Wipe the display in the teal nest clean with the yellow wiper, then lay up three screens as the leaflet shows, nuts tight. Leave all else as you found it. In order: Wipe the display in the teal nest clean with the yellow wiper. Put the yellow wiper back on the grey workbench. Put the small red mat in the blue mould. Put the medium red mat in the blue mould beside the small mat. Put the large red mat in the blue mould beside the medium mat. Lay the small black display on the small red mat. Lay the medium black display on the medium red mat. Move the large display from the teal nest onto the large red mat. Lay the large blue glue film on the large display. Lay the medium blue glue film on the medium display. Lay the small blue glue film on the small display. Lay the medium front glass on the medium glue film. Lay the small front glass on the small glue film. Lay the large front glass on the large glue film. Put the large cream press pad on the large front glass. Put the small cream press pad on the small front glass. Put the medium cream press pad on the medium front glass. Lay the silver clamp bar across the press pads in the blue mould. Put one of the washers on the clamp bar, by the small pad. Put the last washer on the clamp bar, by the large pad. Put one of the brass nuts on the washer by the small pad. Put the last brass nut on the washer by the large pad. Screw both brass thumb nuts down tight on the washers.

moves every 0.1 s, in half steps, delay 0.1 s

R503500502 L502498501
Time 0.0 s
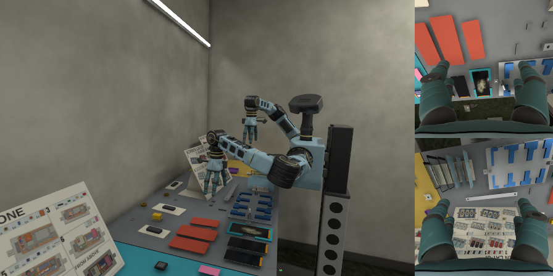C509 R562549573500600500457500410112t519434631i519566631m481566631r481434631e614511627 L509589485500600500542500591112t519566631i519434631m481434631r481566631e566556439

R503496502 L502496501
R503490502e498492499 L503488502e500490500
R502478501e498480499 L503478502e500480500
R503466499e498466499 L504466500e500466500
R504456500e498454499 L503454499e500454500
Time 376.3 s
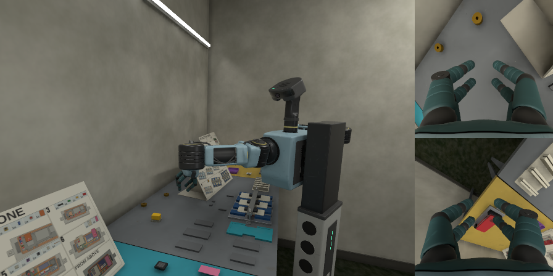C509 R637590636495598516405500470034t519475631i519525631m481525631r481475631e698540576 L461605526458589520582527551030t519523631i519477631m481477631r481523631e486546440

L363500461514470515500
L365500462514470515500
Re501500498 L367506466512472514500e500498500
L373514471512476512500
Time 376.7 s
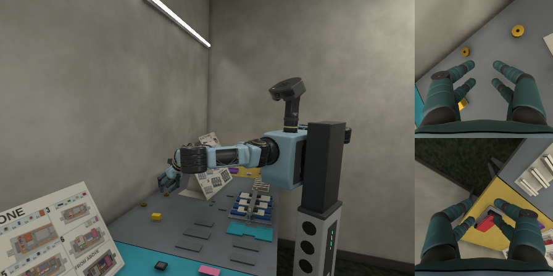C509 R637590636495598517405500470034t519475631i519525631m481525631r481475631e698540576 L440606521449584519570528565030t519523631i519477631m481477631r481523631e488547437

L386526484508482510500
L408536495505488508500
L433536503
L458530505
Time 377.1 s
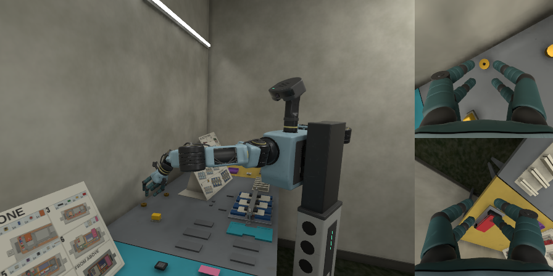C509 R637590636495598517405500470034t519475631i519525631m481525631r481475631e698540576 L425611520446582518565528571030t519523631i519477631m481477631r481523631e485546441

L477518503
hold
hold
L500500500
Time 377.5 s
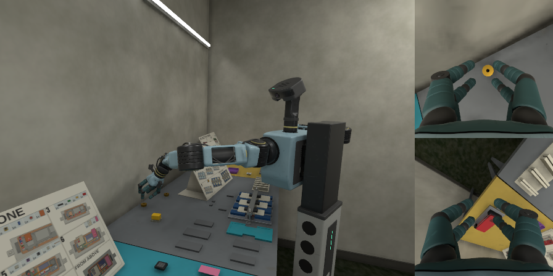C509 R637590636495598517405500470034t519475631i519525631m481525631r481475631e698540576 L423613520445581518565528571030t519523631i519477631m481477631r481523631e485547443

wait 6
L503498499
hold
hold
hold
L497502501t500495500i500505500m500505500r500494500
L493506500
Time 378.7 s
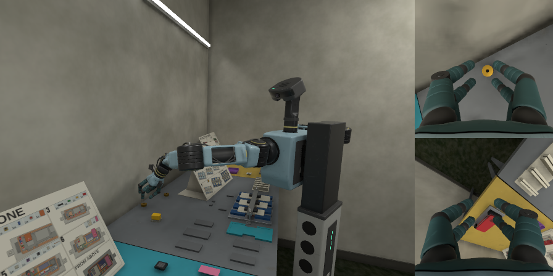C509 R637590636495598517405500470034t519475631i519525631m481525631r481475631e698540576 L423613520445581518565528571025t519520631i519479631m481479631r481520632e484547444

L486512504t500495500i500505500m500505500r500494500
L481516505t500495500i500505500m500505500r500494500
L480518507t500495500i500505500m500505500r500494500
L478518506502500501500t500495500i500505500m500505500r500494500
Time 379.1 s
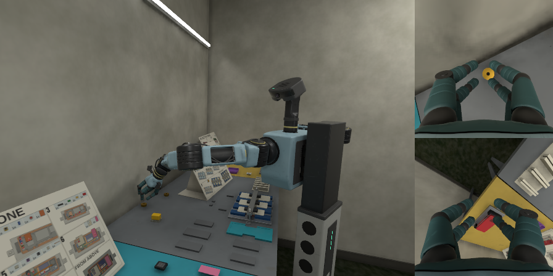C509 R637590636495598517405500470034t519475631i519525631m481525631r481475631e698540576 L420615521445582518565528571014t519515631i519484631m481484631r481514632e483547446

L481518505t500495500i500505500m500505500r500494500
L486520504t500495500i500505500m500505500r500494500
L492518502t500495500i500505500m500505500r500494500
L496518500t500495500i500505500m500505500
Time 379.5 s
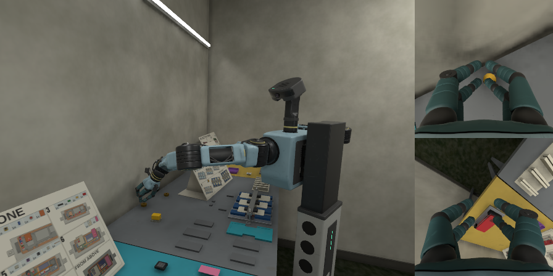C509 R637590636495598517405500470034t519475631i519525631m481525631r481475631e698540576 L417619522445581518565528571002t519509631i519490631m481490631r481507632e483548449

L498516499t500496500i500505500m500505500
L498514499t500499499i500502499m500502499r500496498
Lt500496498i500506497m500506497r500494497
L499508497m500507497
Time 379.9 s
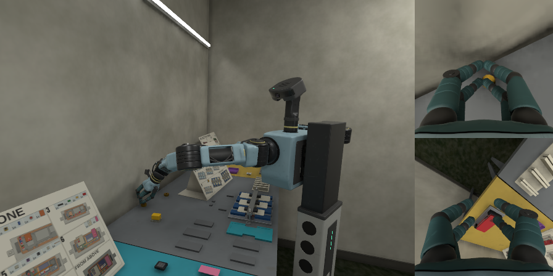C509 R638590636494598517405500470034t519475631i519525631m481525631r481475631e698540576 L417620523444581519565528571000t519506631i519493631m481491631r481503630e482549450

hold
R499498497 Li500505498
Lm500507497r500497499
hold
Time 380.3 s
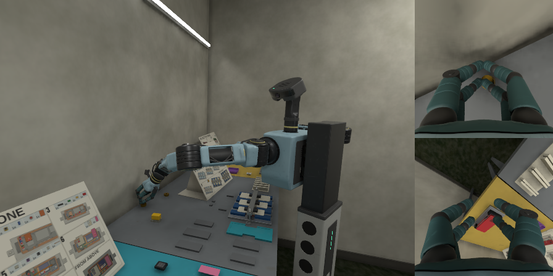C509 R637590636495598516405500470034t519475631i519525631m481525631r481475631e698540576 L417621523445581518565528571000t519506631i519493631m481491632r481502630e482549450

Lt500497499m500506497r500498499
hold
Li500504498
hold
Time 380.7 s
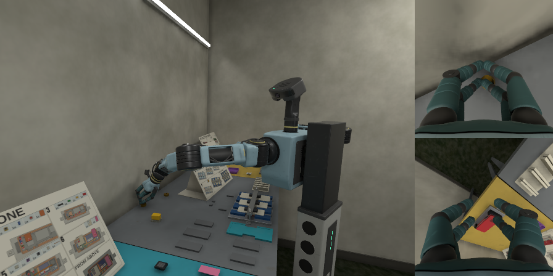C509 R637590636495598516405500470034t519475631i519525631m481525631r481475631e698540576 L417621523444581518565528571000t519506631i519493631m481490631r481502629e482549450

Lm500506498r500499500
Lt500498499
L502504492
L508504486m500506498
L513504478m500505498
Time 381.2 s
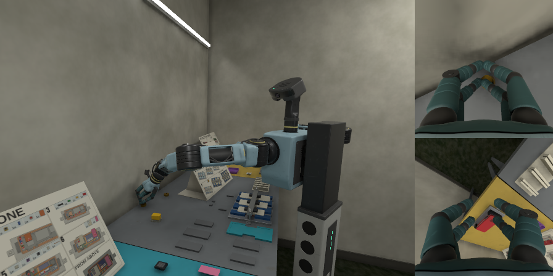C509 R637590636495598516405500470034t519475631i519525631m481525631r481475631e698540576 L417621522444581518565528571000t519506631i519493631m481490632r481502629e483549449

L521504468r500500499
L522502467
L520502470
L513502478r500499500
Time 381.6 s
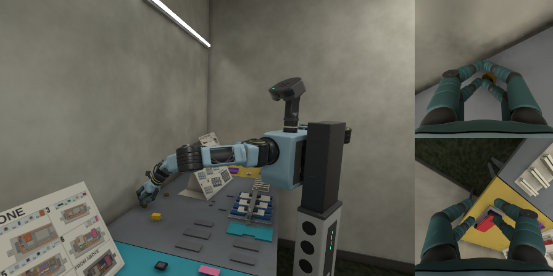C509 R637590636495598516405500470034t519475631i519525631m481525631r481475631e698540576 L420621518444581519565528571000t519506631i519493631m481490631r481503629e484549444

hold
L504502493
hold
Lt500498499
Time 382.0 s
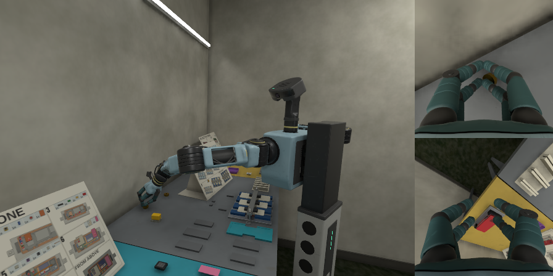C509 R637590636495598516405500470034t519475631i519525631m481525631r481475631e698540576 L421621516444581519565528571000t519506631i519493631m481491631r481503629e485549443

hold
Lm500504498
hold
L502500497i500503498
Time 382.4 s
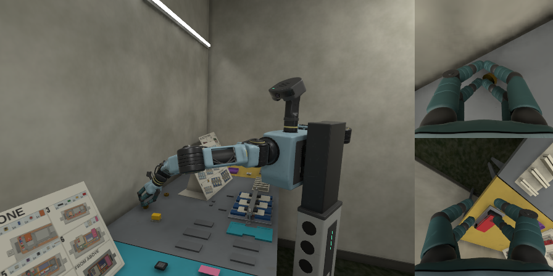C509 R637590636495598516405500470034t519475631i519525631m481525631r481475631e698540576 L421621516445581518565528571000t519506631i519493631m481490631r481503629e485549443

L502486497
L501472498t500499499r500500499
L502450501498502499500t500505500i500497500m500498500r500506501
L505440508497506498500t500516501i500486501m500486501r500518502
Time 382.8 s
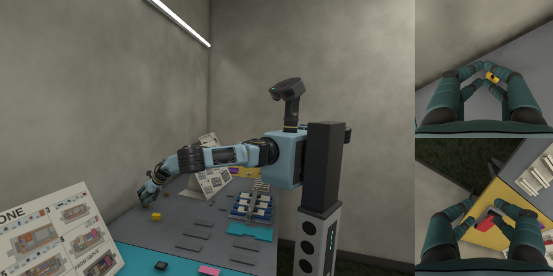C509 R637590636495598517405500470034t519475631i519525631m481525631r481475631e698540576 L421616516445581518565528571001t519509631i519491630m481490631r481507630e485548442

Re500500500 L512450519492518493500t500522501i500479501m500479501r500525502e497482505
L520468533487530487500m500482500
L529484550479544481500
L537492564474554478500m500496500
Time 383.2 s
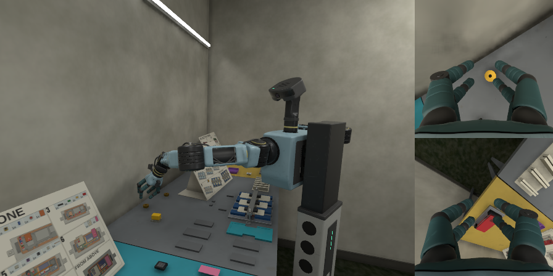C509 R637590636495598517405500470034t519475631i519525631m481525631r481475631e698540576 L424611521452586520575528559039t519528631i519473631m481471631r481529632e484546444

L540496570471562474500m500499500r500501500
L542496574470564473500m500501500
L544496575470566473500
L544496575470566473500r500499500
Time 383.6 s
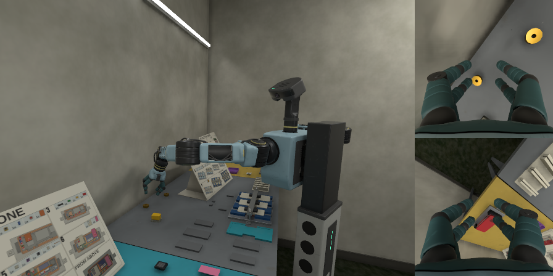C509 R637590636495598517405500470034t519475631i519525631m481525631r481475631e698540576 L432611534475595517595522520042t519529631i519471631m481471631r481530632e481544456

L544496575471566474500t500499500
L542496574471564474500i500501500m500501500r500499500e498494617
L541496568475558476500
L535496558477550480500
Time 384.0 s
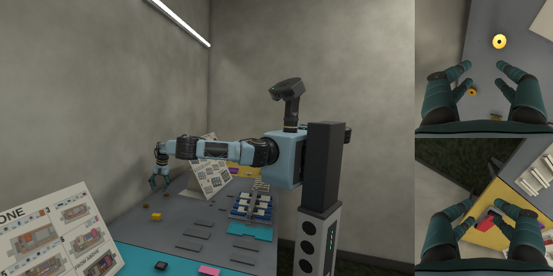C509 R637590636495598517405500470034t519475631i519525631m481525631r481475631e698540576 L438611545493600507598508484040t519528631i519472631m481471631r481529632e480543474

L527498544483538485500
L519498530488526488500
L511498516494516494500
hold
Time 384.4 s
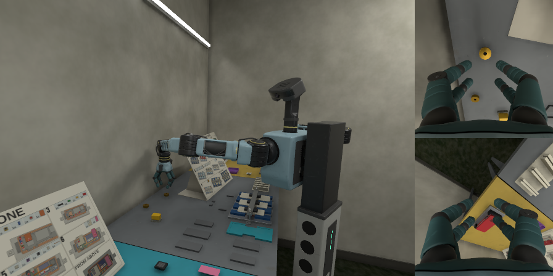C509 R637590636495598516405500470034t519475631i519525631m481525631r481475631e698540576 L442611550500600500595500469040t519528631i519472631m481472631r481529632e481544485

hold
hold
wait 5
L499500495
hold
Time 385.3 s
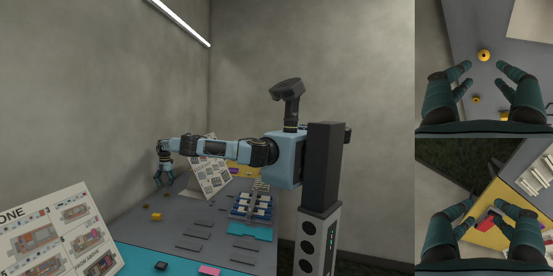C509 R637590636495598516405500470034t519475631i519525631m481525631r481475631e698540576 L442611550500600500595500468040t519528631i519472631m481472631r481529632e481544486

hold
hold
hold
L501514498
L499532497
